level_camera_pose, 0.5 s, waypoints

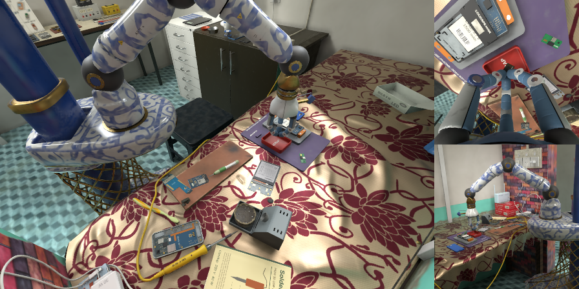R 189 475 521, 1 100 1, -28 1 -96, 3, tips 0 -9 146, 8 4 147, -9 4 147. Base. Camera 541, -5 71 70, 100 6 0
R547619380501600501472501404003t500500500i500500500m500500500 B500500500

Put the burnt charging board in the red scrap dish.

R547623380501600501472501404000t500510494i484491490m515492491
